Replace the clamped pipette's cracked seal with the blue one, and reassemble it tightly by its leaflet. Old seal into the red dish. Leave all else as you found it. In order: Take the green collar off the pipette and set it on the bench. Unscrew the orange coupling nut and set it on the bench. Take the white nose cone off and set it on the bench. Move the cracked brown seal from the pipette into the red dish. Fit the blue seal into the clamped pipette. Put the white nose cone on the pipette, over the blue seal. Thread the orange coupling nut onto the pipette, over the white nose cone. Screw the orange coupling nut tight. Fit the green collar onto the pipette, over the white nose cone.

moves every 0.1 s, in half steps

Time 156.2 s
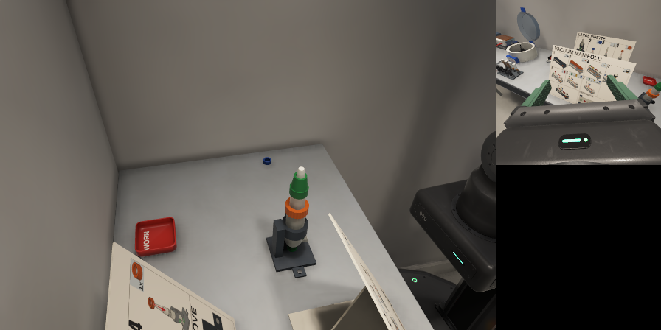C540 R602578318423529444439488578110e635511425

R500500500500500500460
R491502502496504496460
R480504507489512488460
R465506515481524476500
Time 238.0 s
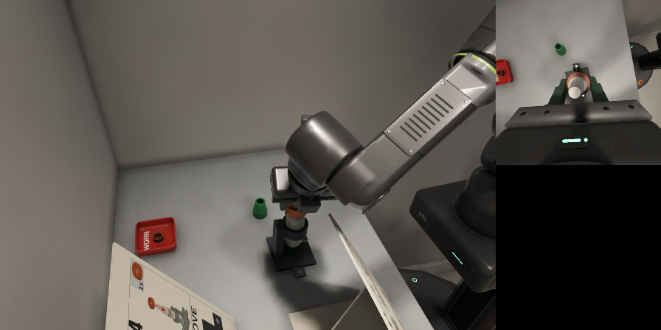C540 R523626374501591542600500497043e595520373

R504502502500600500500
R504502502500600500500
R506502500500600500500
R506502500501600501500
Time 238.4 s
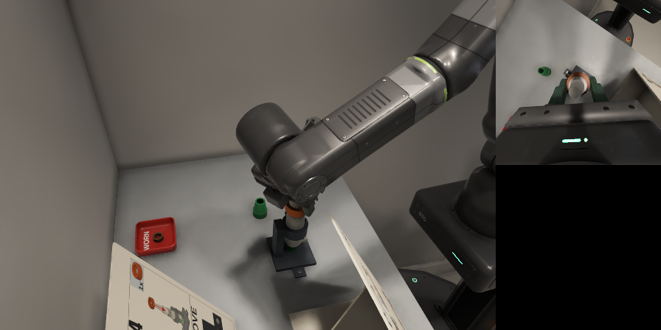C540 R523626373530591530571500430043e585526373

R504502499500602500500
R504502499500602500500
R504502499501600501500
R503502497500600500500
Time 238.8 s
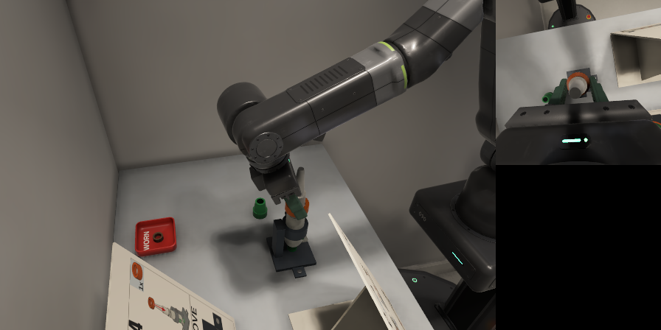C540 R523626373542591501503500400043e580528379

R503500497500600500500
R502500496500600500500
R500500497500600500500
R500500497500602500500
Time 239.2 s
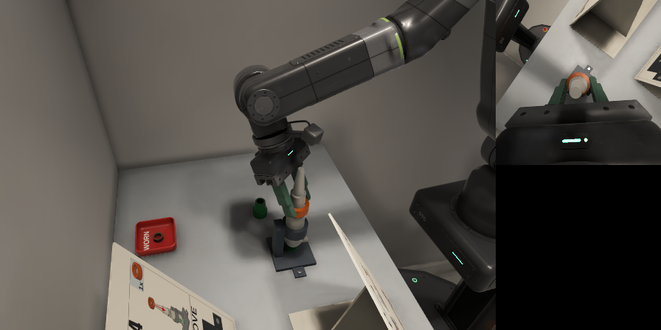C540 R523626372531591472434500425043e583524387

R500500497500602500500
R499500499500600500500
R499500499500596500500
R499500499500592500500
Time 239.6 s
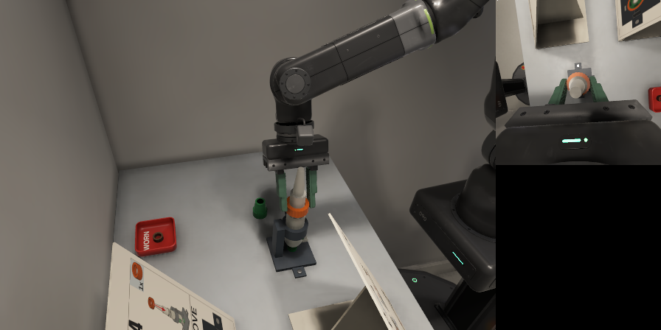C540 R523626372504591458400500490043e594518392

R499500499500572500500
R499500499500548500500
R500500500500524500500
hold
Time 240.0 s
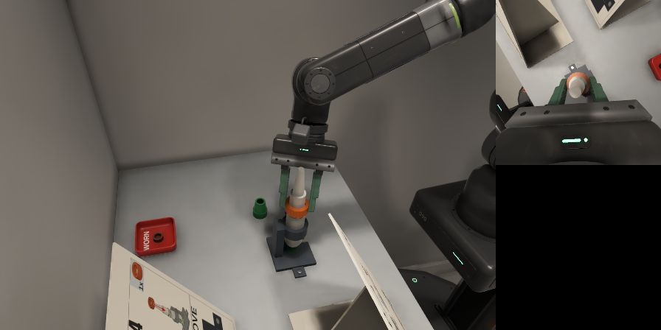C540 R522626372491591459402500521043e601515392

hold
R500500500500500500511
hold
hold
hold
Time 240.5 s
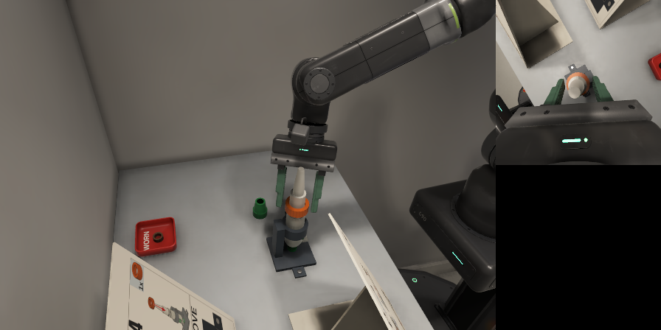C540 R522626372491591459402500521054e601515392

R503498500500498500500
R504498499500482500500
R504498499500462500500
R503498500500434500500
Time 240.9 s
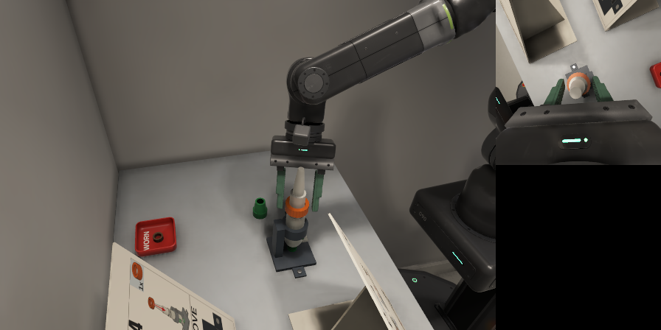C540 R522626372497591458400500507054e598516392

R504498502500412500500
R506500500500402500500
R506500500500398500500
R506498500500398500500
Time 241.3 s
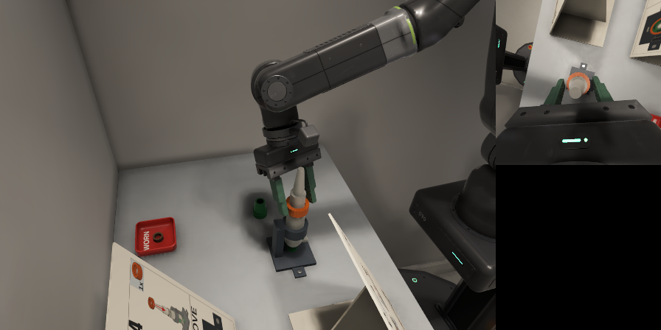C540 R523626372525591466420500440054e587522389

R505498503500398500500
R505500503500398500500
R503500503500398500500
R503500503500398500500
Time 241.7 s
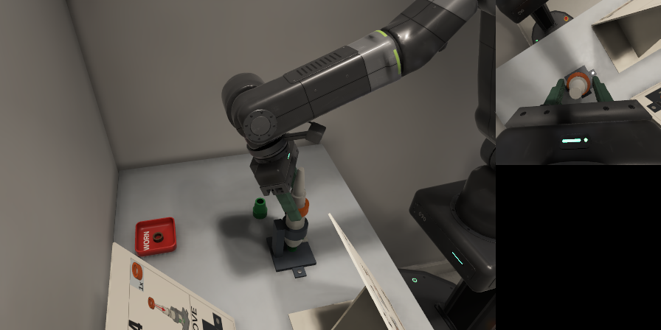C540 R523626373541591490476500403054e580527382

R503498503500398500500
R503498506500398500500
R501500504500398500500
R498500504500398500500
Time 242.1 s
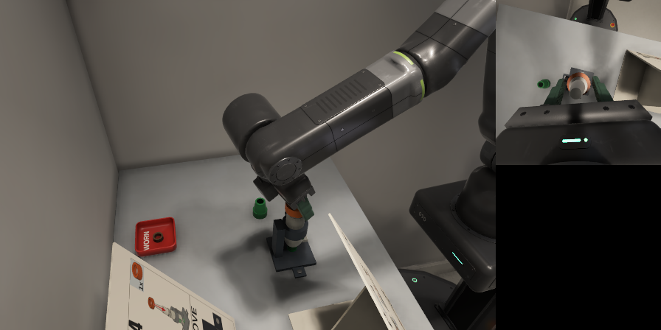C540 R523626373534591525559500419054e582527374

R498498504501398501500
R498498504501398501500
R499498501500398500500
R499500501500398500500
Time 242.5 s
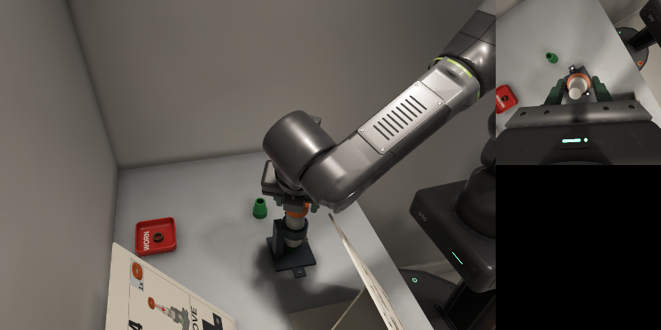C540 R523626374507591542599500484054e592522372

R499500501500398500500
R497498500500398500500
R497498500499398501500
R499498499499400501500
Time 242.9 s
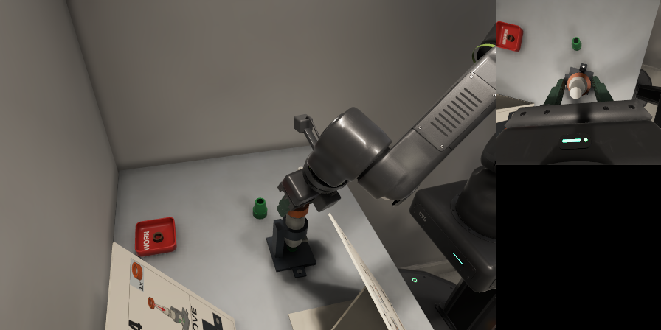C540 R522626374475591535581500558054e604516377

R500498500500406500500
R500498500500428500500
R500498497500452500460
R500500497500474500460
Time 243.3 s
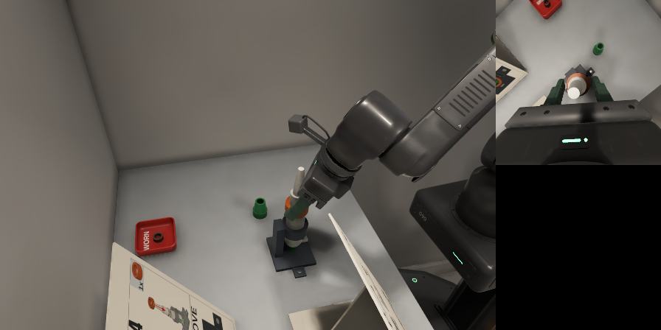C540 R521626373461591516538500592054e610513383

R500500500500492500460
R501498501500500500460
R500498500500500500490
R500498500499500501490
R501498501499504501490
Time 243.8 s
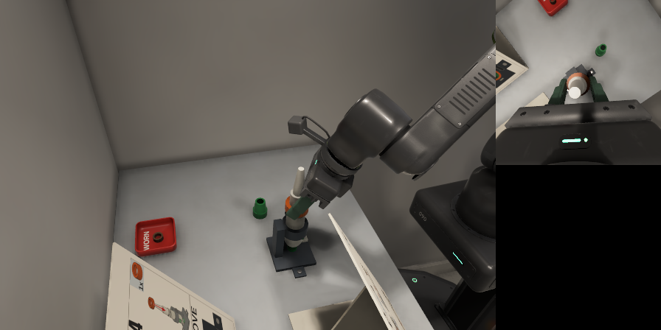C540 R521626373460591515534500594043e611513383

R501498501500518500500
R501498501500538500500
R503498503499564501500
R503500503499586501500
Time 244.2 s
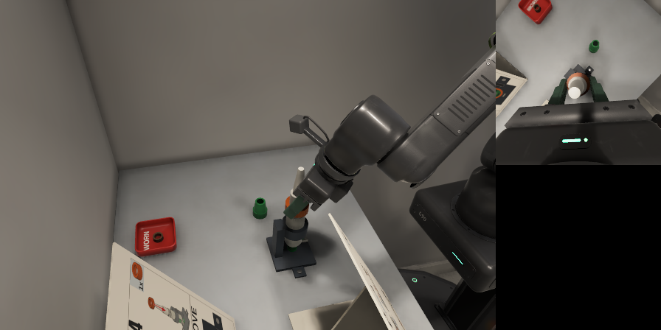C540 R522626373466591525559500581043e608514380

R503500503500596500500
R503500503499600501500
R504500502499600501500
R504500502500600500500
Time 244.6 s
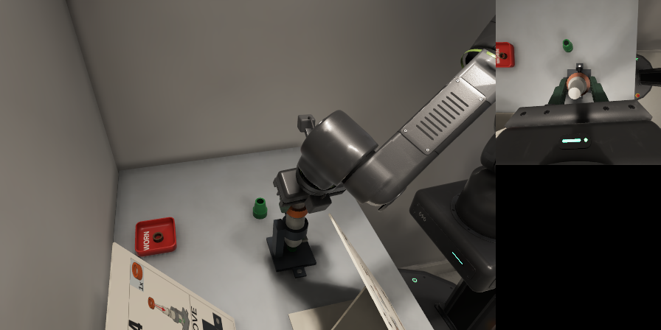C540 R522626374492591542598500519043e597519373

R504500502500600500500
R504500502499600501500
R506500500500600500500
R504500499501600501500
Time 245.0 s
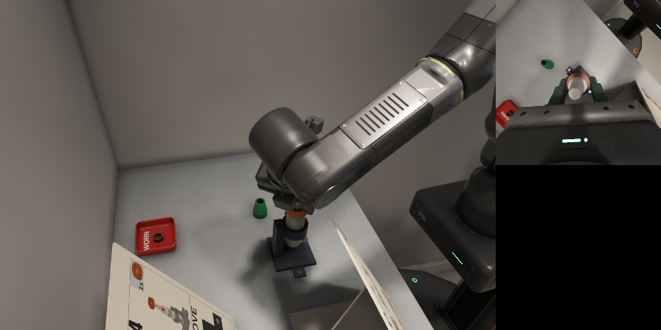C540 R523626374523591536585499447043e586525372

R504500499501600501500
R503500497500602500500
R503500497500602500500
R503500497501600501500
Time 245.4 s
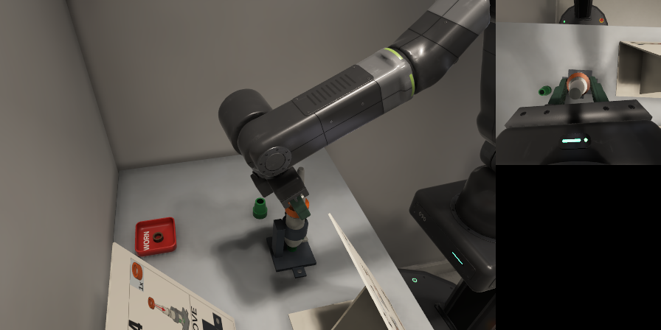C540 R524626373540591514534500406043e580528377

R502500496501600501500
R500500497500600500500
R500500497500600500500
R500500497500600500500
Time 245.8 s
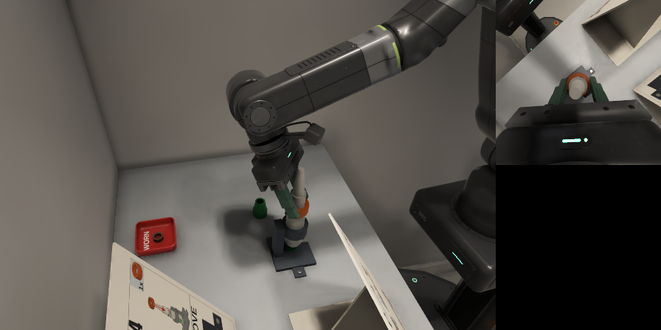C540 R524626372537591479451500413043e582525386

R499500499500600500500
R499500499501598499500
R499500499501598499500
R497500500500600500500
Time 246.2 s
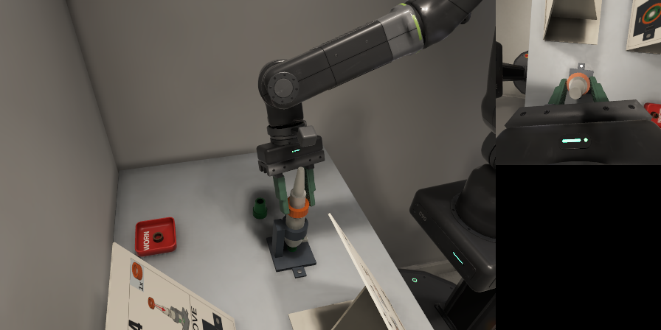C540 R523627372513591459405500470043e591519391

R497500500500598500500
R497500500501590499500
R499500501501570499500
R499500501500548500500
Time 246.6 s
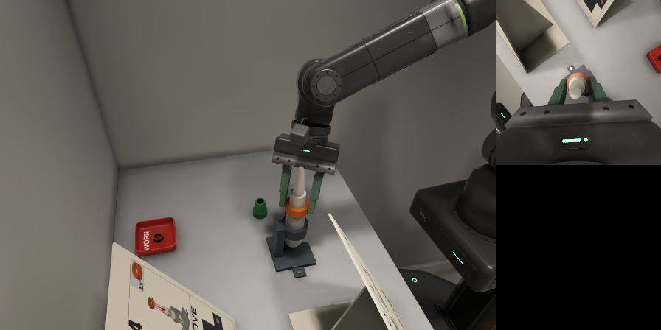C540 R522627372485591460406500535043e603514392

R500500500500524500500
hold
hold
R500500500500500500511
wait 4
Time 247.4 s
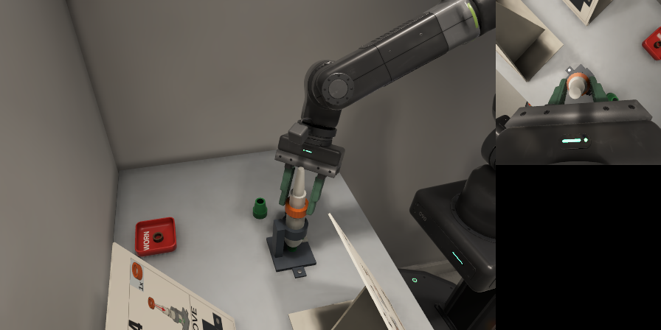C540 R522627372481591462411500545043e605513392

hold
hold
hold
R503498500500498500500
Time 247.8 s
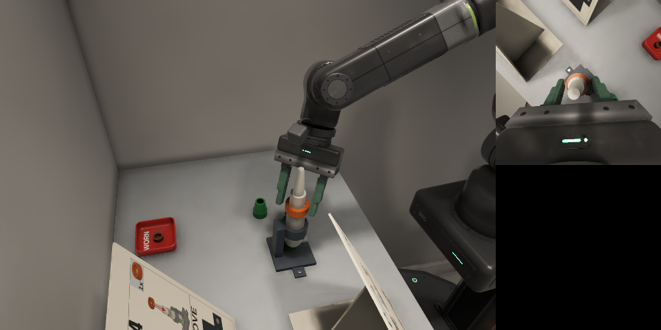C540 R522627372481591462411500545054e605513392

R503498500500482500500
R503498500500462500500
R504500499500434500500
R506500500500412500500
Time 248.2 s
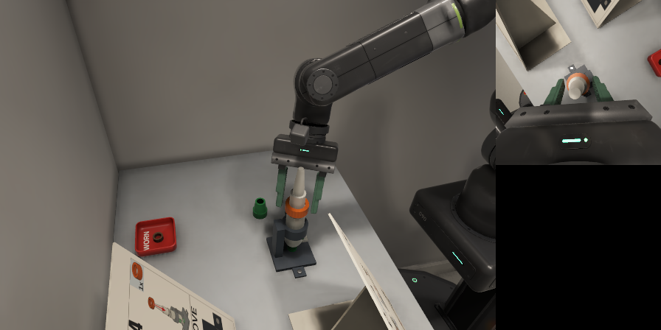C540 R522626372492591458402500517054e600515392

R506500500500402500500
R506498500500398500500
R506498500500398500500
R507500502500398500500
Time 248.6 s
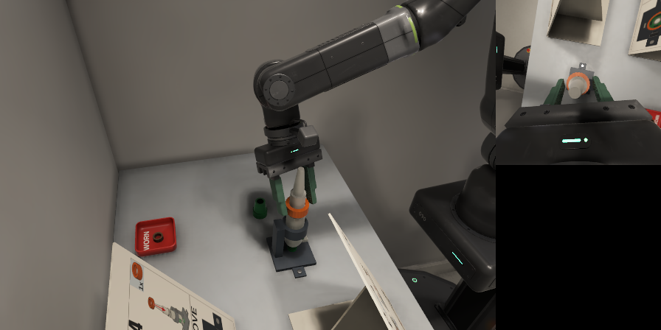C540 R523626372523591465417500445054e587521390

R505500503500398500500
R505500503500398500500
R505500503500398500500
R503498503500398500500
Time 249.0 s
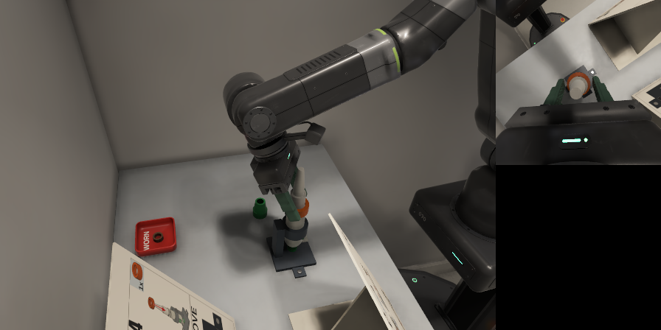C540 R524627373541591491480500402054e580527382

R501498504500398500500
R501500504500398500500
R501500504501398501500
R500498503501398501500
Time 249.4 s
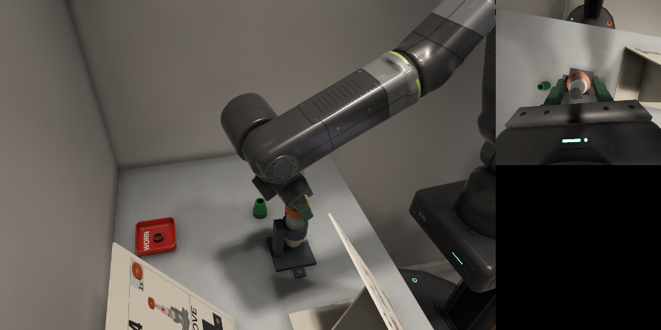C540 R523627373535591523554500416054e582527375

R501498504500398500500
R498498504500398500500
R497498503500398500500
R499498501500398500500
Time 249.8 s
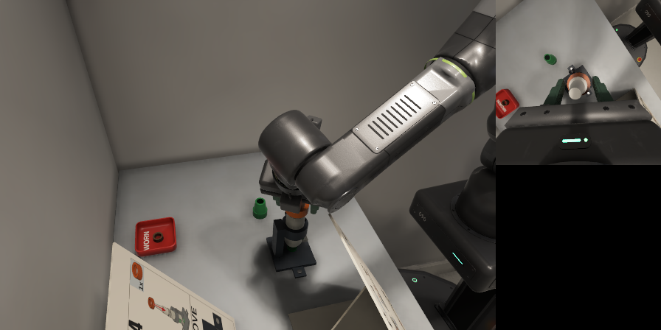C540 R523626374509591541598500478054e591523372

R499500501500398500500
R497500500500398500500
R497498500499400501500
R499498501499406501500
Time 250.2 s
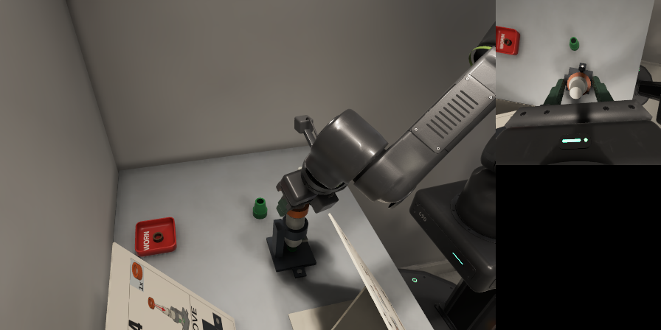C540 R522627374478591536585500553054e602516376

R500498500500428500500
R500498500500452500460
R500500500500474500460
R501498499500492500460
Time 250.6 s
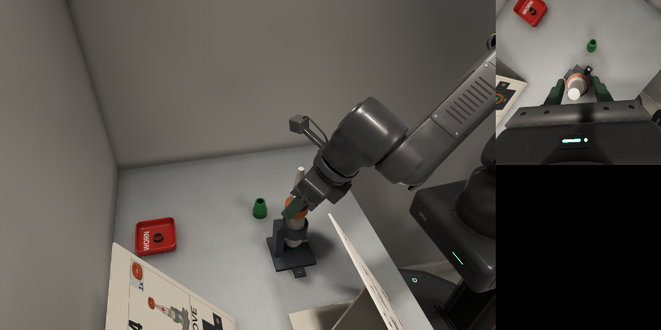C540 R522626374465591524557500582054e608514380

hold
R501500501
R500500500499500501460
R501500501499504501490
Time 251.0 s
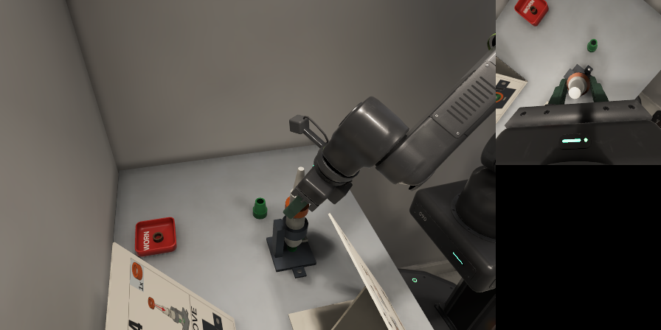C540 R522626373465591524557499582043e608514380

R501500501499518501490
R501500501500538500490
R503500503499564501500
R503500503499586501500
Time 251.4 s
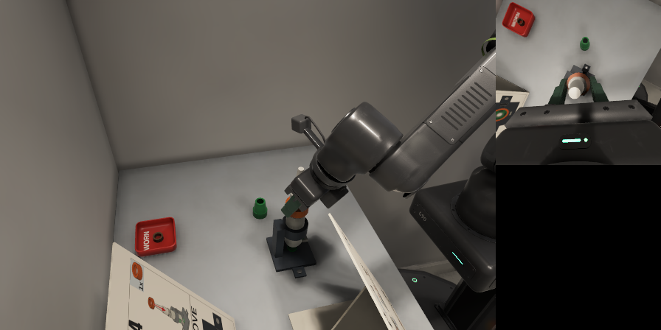C540 R522626374474591533578500563043e604515377

R503500503499596501500
R504500502499598501500
R504500502501600501500
R504500502501600501500
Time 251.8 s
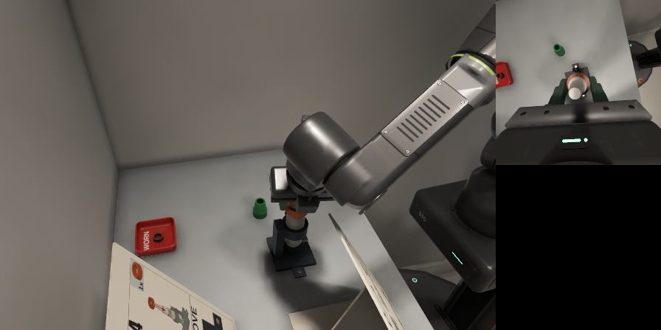C540 R523626374503591542600499494043e593521372

R504500502500600503500
R504502499500600503500
R504502499500600500500
R504502499501602501500
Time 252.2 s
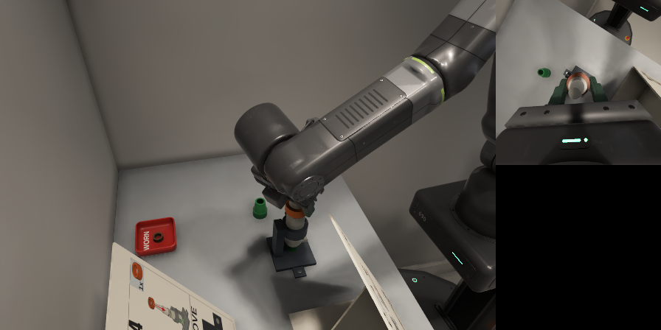C540 R523626374531590529569499427043e583527373

R503502497501602501500
R503502497501600501500
R503502497501600501500
R500502497501600501500
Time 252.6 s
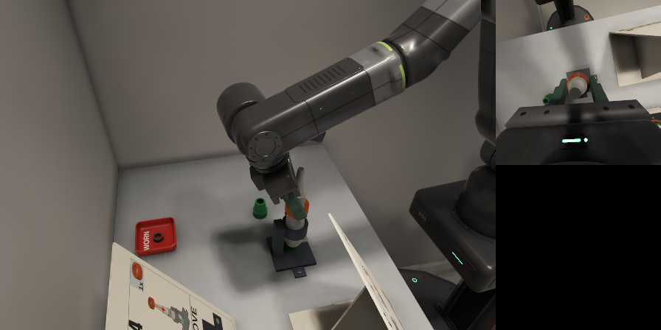C540 R524627373543590500500500400043e579528380

R500502497501600501500
R500502497501600501500
R500502497500602500500
R499502499500602500500
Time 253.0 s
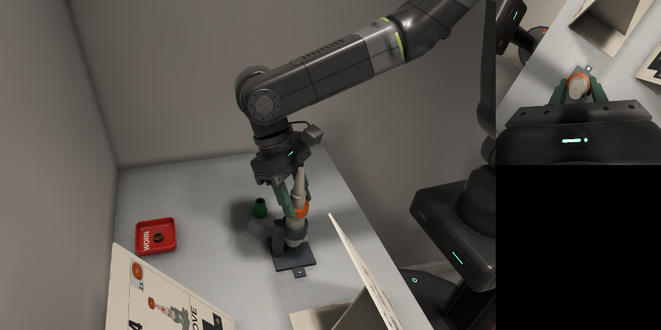C540 R523627372533591474439500421043e584523388

R499502499500600500500
R499502499501600499500
R497502500501600499500
R497502500500600500500
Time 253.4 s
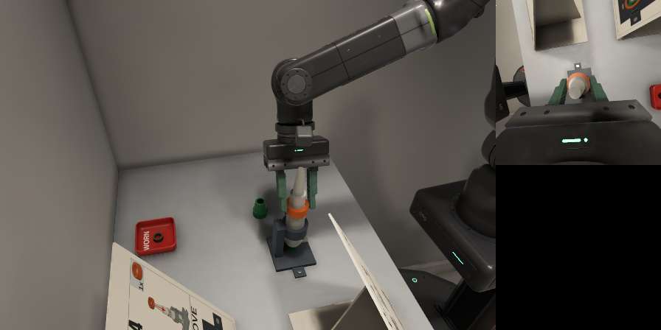C540 R523627372502591458400500495043e596517392

R497502500500598500500
R499502501501592499500
R499502501500572500500
R499502501500548500500
